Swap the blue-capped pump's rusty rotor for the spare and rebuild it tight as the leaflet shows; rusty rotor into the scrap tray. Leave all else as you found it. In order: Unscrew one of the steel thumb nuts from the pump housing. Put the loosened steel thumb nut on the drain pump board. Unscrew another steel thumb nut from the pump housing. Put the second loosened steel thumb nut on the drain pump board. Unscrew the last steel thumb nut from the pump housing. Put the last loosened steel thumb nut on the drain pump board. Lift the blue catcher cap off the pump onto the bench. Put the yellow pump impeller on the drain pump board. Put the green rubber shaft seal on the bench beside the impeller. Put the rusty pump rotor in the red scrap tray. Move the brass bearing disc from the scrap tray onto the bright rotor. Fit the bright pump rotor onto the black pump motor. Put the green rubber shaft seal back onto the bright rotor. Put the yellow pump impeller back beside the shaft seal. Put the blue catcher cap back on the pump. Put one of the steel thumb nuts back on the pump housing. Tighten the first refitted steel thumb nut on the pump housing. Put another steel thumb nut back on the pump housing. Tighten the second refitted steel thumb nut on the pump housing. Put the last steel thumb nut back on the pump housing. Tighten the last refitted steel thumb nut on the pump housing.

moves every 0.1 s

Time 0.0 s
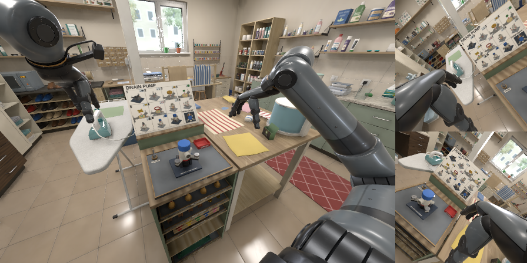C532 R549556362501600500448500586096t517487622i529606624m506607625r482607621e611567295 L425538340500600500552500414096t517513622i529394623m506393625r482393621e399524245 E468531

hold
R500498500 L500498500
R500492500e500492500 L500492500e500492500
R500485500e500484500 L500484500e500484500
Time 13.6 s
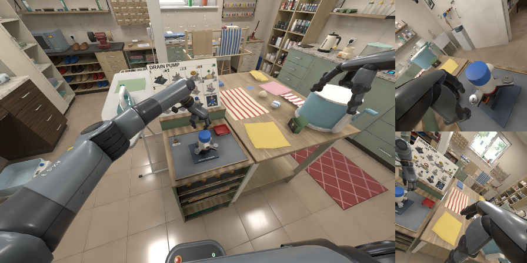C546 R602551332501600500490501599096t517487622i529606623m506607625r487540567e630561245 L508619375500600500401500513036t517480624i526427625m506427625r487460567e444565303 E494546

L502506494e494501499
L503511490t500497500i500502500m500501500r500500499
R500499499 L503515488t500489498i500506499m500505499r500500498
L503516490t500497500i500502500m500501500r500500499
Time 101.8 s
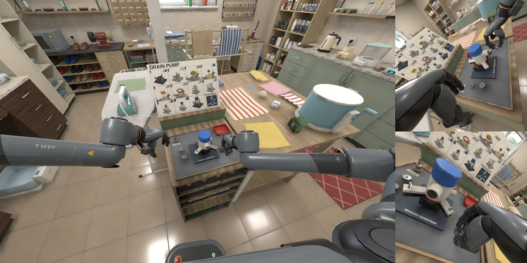C546 R542640348500600499488501599016t517530623i525563624m506562624r486543556e619561280 L464613334500600500453500412054t517488624i527418625m506418625r487460566e389522264 E494546

R509524498
R504517499
R501514499
R500510500
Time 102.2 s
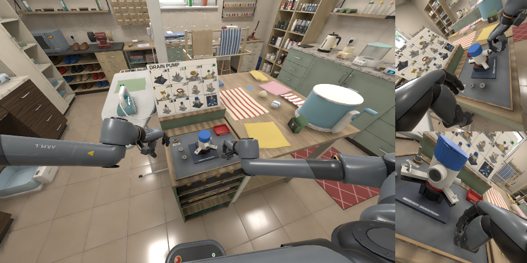C546 R544647347500600499488501599016t517530623i525563624m506562624r486543556e619565279 L464613334500600500453501412054t517488624i527418625m506418625r487460566e389522264 E494546

R500506500
R500502500
hold
hold
Rt501505499i500497499m500498499
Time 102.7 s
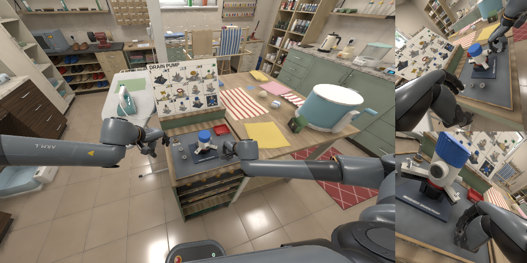C546 R544648347500600500488500599016t517530623i525563624m506562624r486543556e619566279 L464613334500600500453500412054t517488624i527418625m506418625r487460566e389522264 E494546

Rt500501500i500499500m500499500
Rt500499500i500501500m500501500
R500500500t500499500i500502500m500502500
Rt500498500i500503500m500503500
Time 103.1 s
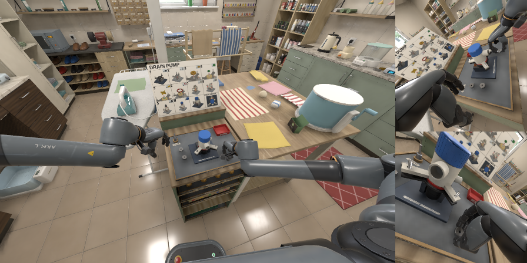C546 R544648347500600500488500599019t517528624i525565625m506563625r486543556e619566279 L464613334500600500453500412054t517488624i527418625m506418625r487460566e389522264 E494546

Rt500497500i500503500m500503500
Rt500493500i501506500m500507500r500499504
Rt500495500r500498506
Rr500498508
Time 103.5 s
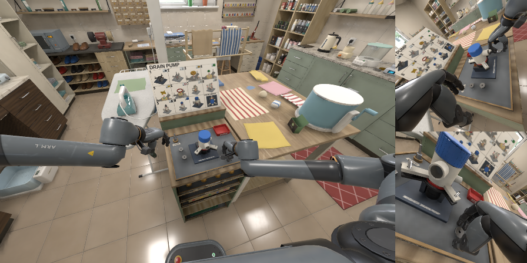C546 R544648347500600500488500599030t516523624i526570625m506570625r487541559e619566279 L464613334500600500453500412054t517488624i527418625m506418625r487460566e389522264 E494546

hold
Rr500500504
hold
Rr500500502
hold
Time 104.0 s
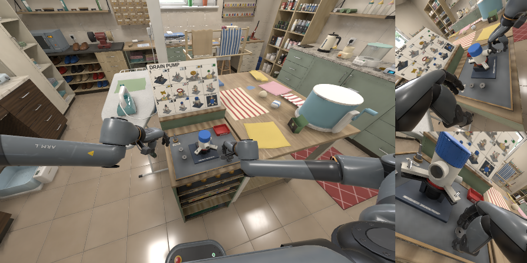C546 R544648347500600500488500599033t516522624i526571625m506571625r487540566e619566279 L464613334500600500453500412054t517488624i527418625m506418625r487460566e389522264 E494546

hold
R500490500t500495500i501505500m500506500
R499478501t500489500i501511500m500511500
R497469507500498500500t500484500i501516500m500516500
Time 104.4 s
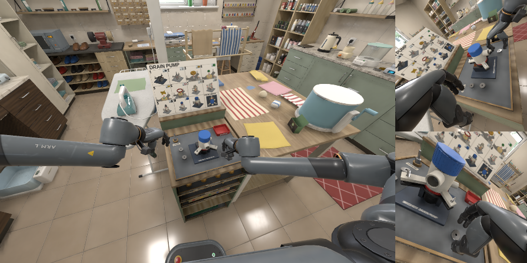C546 R544642348500600500488500599046t516516624i526578625m506579625r487540567e619564278 L464613334500600500453500412054t517488624i527418625m506418625r487460566e389522264 E494546

R494464513500496500500t500482500i502517500m500517500e499478507
R488462517500493500500
R483462518500491500500
R474461515500489500500
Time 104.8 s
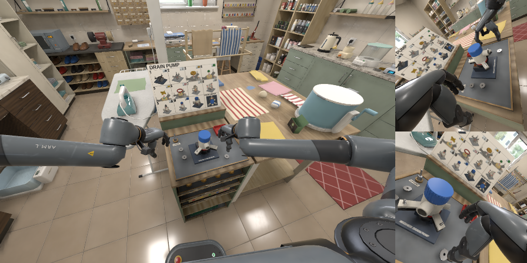C546 R538626355500600500477500597076t516500624i528593625m506593625r487540567e618556282 L464614334500600500453500412054t517488624i527418625m506418625r487460566e389522264 E494546

R467460511500487500500
R464460509500485500500
R464461507500485500500
R469470504500488500500
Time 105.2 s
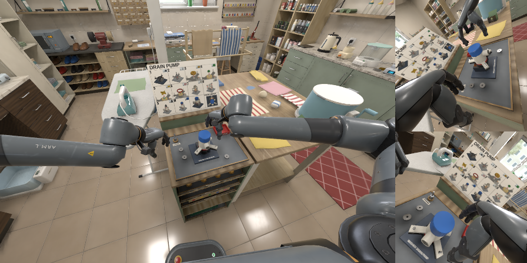C546 R522609359500600500457500590076t516500624i528593625m506593625r487540567e612552290 L464614334500600500453500412054t517488624i527418625m506418625r487460566e389522264 E494546

R476479501500491500500
R485490498500494500500
R491498495
R494501494500498500500
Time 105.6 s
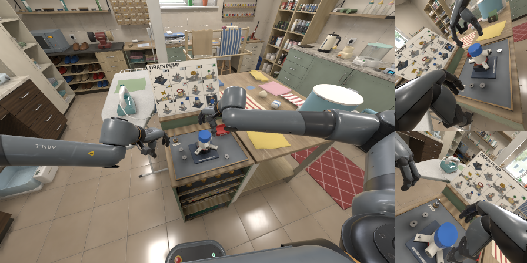C546 R516606358500600500450501587076t516500624i528593625m506593625r487540567e609551294 L464614334500600500453500412054t517488624i527418625m506418625r487460566e389522264 E494546

R494501495
R494501496501498500500
R494501496
R496501496500499500500
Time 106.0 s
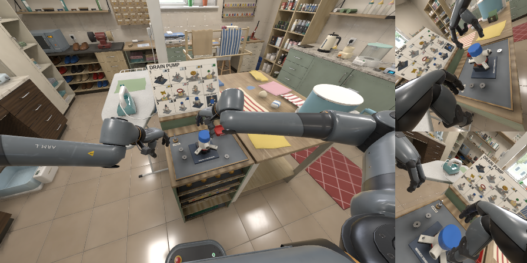C546 R514606356500600500448500585076t516500624i528593625m506593625r487540567e608552295 L464614334500600500453500412054t517488624i527418625m506418625r487460566e389522264 E494546

R497501497e499497501
hold
hold
hold
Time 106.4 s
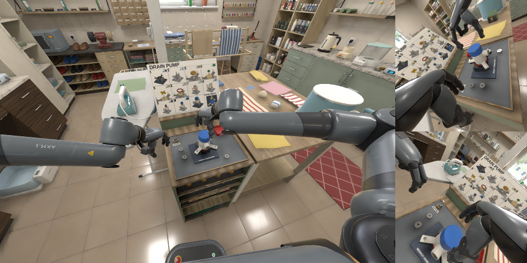C546 R513606356500600500448500585076t516500624i528593625m506593625r487540567e608551295 L464613334500600500453500412054t517488624i527418625m506418625r487460566e389522264 E494546

R501507500t501502500i500499500m500499500
R501515500t501505500i500497500m500497500r500500499
R501520499500499501500t500501500i500499500m500499500r500500501
R501519500r500500501
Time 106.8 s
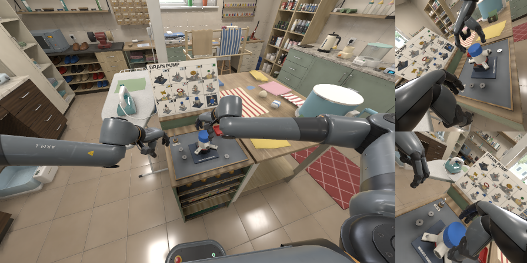C546 R513613356500600500447500585072t517503624i528591625m506591625r487540567e608553295 L464613334500600500453500412054t517488624i527418625m506418625r487460566e389522264 E494546

R501516500500500500500r500500501
R500511500
R500506499r500500499
hold
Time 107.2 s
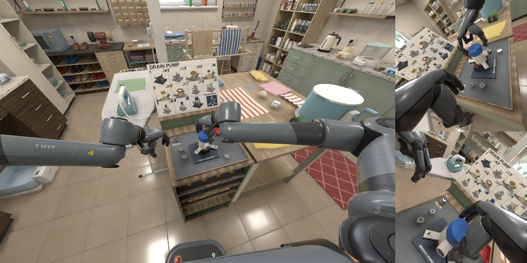C546 R514617356500600500447500585074t517501624i528591625m506592625r487540567e608556295 L464613334500600500453500412054t517488624i527418625m506418625r487460566e389522264 E494546

hold
Rt500502500i500497500m500497500
Rt500508500i499492500m500492500
Rt500512500i499488500m500488500
Rt500511500i499488500m500488500
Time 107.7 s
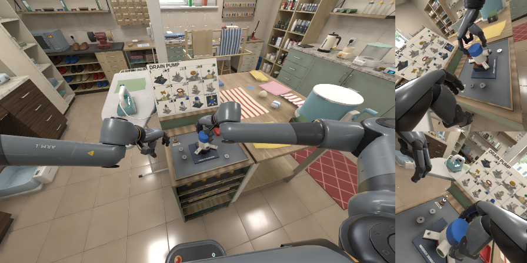C546 R514617356500600500447500585057t517510624i527583625m506583625r487540566e608556295 L464613334500600500453500412054t517488624i527418625m506418625r487460566e389522264 E494546

Rt500510500i500495500m500495500
Rt500502500i500499500
Rt501513499i500495500m500495499r500500498
Rt502522497i499489499m500489498r500500497
R500500500t502524496i499487498m500488497
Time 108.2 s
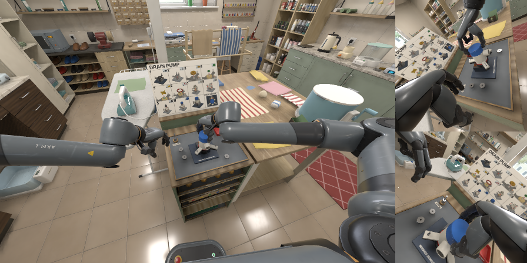C546 R513617356500600500447500585051t517513624i527581625m506581625r487540564e608556295 L464613334500600500453500412054t517488624i527418625m506418625r487460566e389522264 E494546

Rt502526495i499484498m500484496r500500497
Rt502526495r500500497
hold
Rr500500497
hold
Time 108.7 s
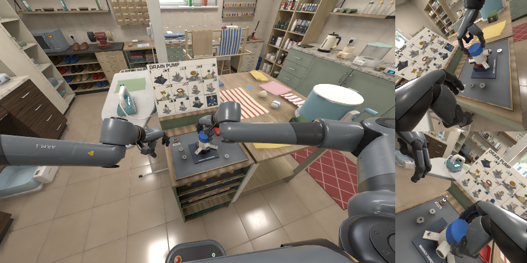C546 R513617356500600500447500585051t517513624i527580625m506581625r487540560e608556295 L464613334500600500453500412054t517488624i527418625m506418625r487460566e389522264 E494546

R500497500
R500493500r500501498
R500486500
R500480499
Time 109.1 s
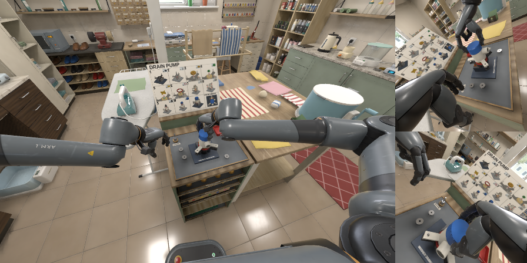C546 R513613356500600500447500585051t516513624i527580625m506580625r487541558e608555295 L464613334500600500453500412054t517488624i527418625m506418625r487460566e389522264 E494546

R500477499r500501498
R501478501
R506482508
R512485518
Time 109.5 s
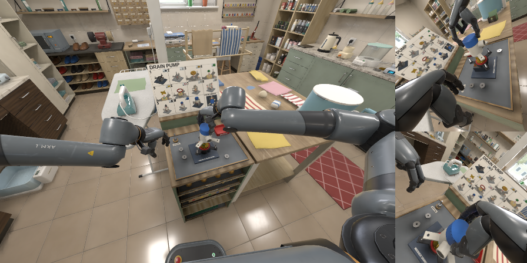C546 R515604358500600500447500585051t516513624i527580625m506580625r487542556e608551295 L464613334500600500453501412054t517488624i527418625m506418625r487460566e389522264 E494546

R519484529e500487499
R525485535
R530495531
R533509521
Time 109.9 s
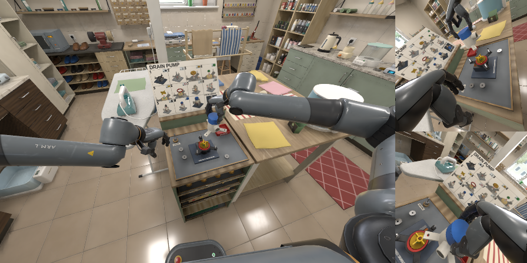C546 R527601371500600500447500585051t516513624i527580625m506580625r487542556e609547293 L464613334500600500453500412054t517488624i527418625m506418625r487460566e389522264 E494546

R534525509
R532536497
R531542491
R529541491
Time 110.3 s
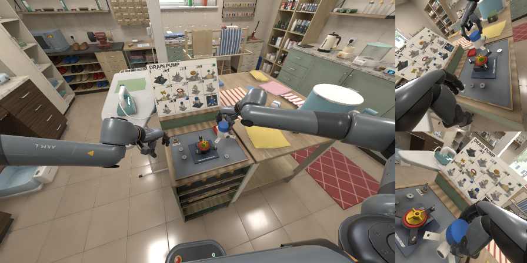C546 R540617370500600500447500585051t516513624i527580625m506580625r487542556e615550287 L464613334500600500453500412054t517488624i527418625m506418625r487460566e389522264 E494546

R525537492
R520531493e506505492
R511521496e503501495
R505514498e501504498
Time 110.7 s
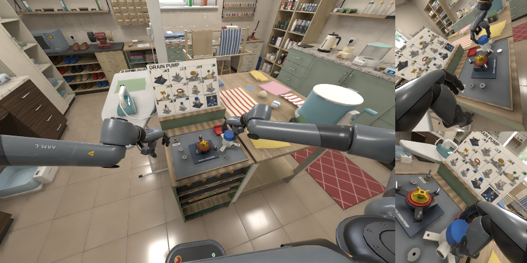C546 R547629368500600500447500585051t516513624i527580625m506580625r487542556e617553283 L464614334500600500453500412054t517488624i527418625m506418625r487460566e389522264 E494546

R501513499e499508501
R500514500e499507501
R499510500
R500506500
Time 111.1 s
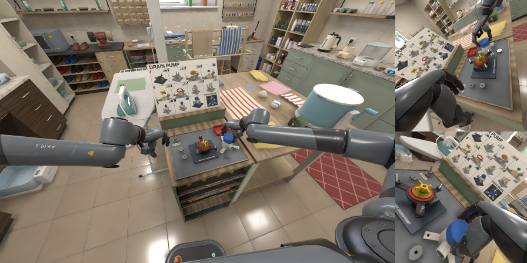C546 R548634367500600500447500585051t516513624i527580625m506580625r487542556e617555284 L464613334500600500453500412054t517488624i527418625m506418625r487460566e389522264 E494546

hold
hold
Rt502521497i499489499m500489498r500501500
R500501500t501507500i500496500m500496500r500501500
Rt500499500i500501500m500501500r500499500
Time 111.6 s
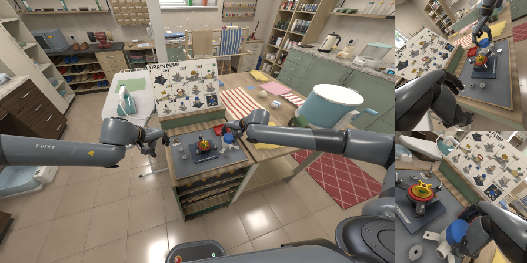C546 R548634368500600500447500585053t516512624i527581625m506581625r486543556e617556284 L464613334500600500453500412054t517488624i527418625m506418625r487460566e389522264 E494546

Rt500499500i500501500m500501500r500499500
Rt500498500i500502500m500502500
Rt500498500i500502500m500502500
Rt500494500i501505500m500505500r500500502
Rt500491500i501509500m500510500r500499505
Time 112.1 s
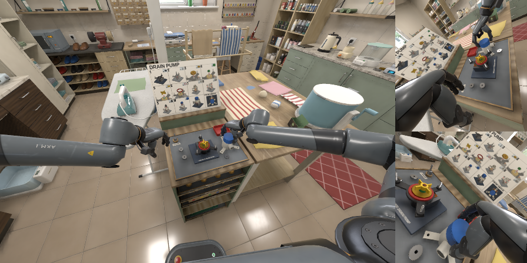C546 R548634368500600500447500585061t516507624i527585625m506585625r487542557e617556284 L464613334500600500453500412054t517488624i527418625m506418625r487460566e389522264 E494546

Rt501493500i501507500m500507500r500498506
Rr500498506
R500498500r500500505 L501500500
R500495500r500500504 L506501503
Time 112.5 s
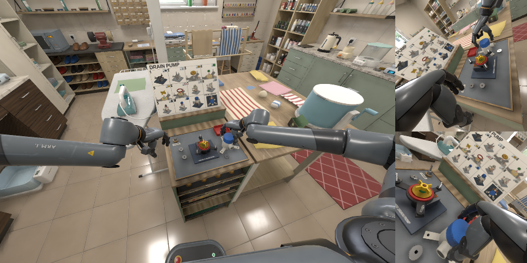C546 R548634368500600500447500585072t517502624i528591625m506591625r487540564e617556284 L464613335500600500453500412054t517488624i527418625m506418625r487460566e389522264 E494546

R501489500 L514502507
R501479499t500501500 L528503513
R501472499r500500501 L541505519
R501477500 L548506522
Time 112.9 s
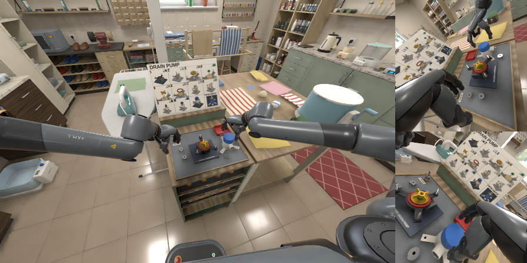C546 R548624368500600500447500585072t517502624i528591625m506591625r487540566e618551282 L478615341500600500453500412054t517488624i527418625m506418625r487460566e396523276 E494546

R500486500 L550506524e539505541
R500493500 L550505524
L549505523501499500500
L548505522
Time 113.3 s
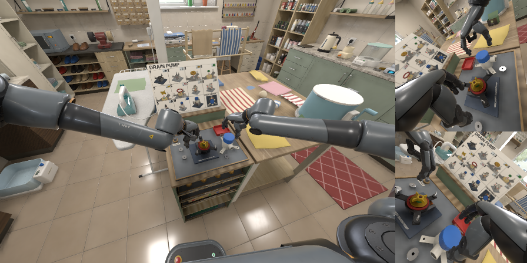C546 R548622367500600500447500585072t517503624i528591625m506591625r487540567e618549282 L500618351500600500453500412054t517488624i527418625m506418625r487460566e414526292 E494546

L545505521e543508523
L533504516
L520501510
L508500504
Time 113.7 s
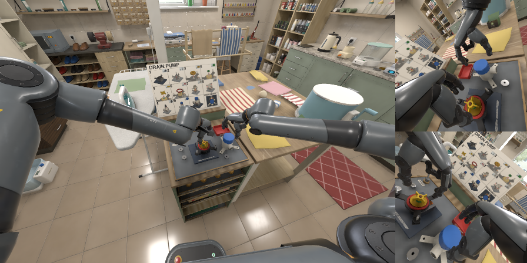C546 R548622367500600500447500585072t517503624i528591625m506591625r487540567e618550282 L512620357500600500453500411054t517488624i527418625m506418625r487460566e428529299 E494546

hold
hold
hold
hold
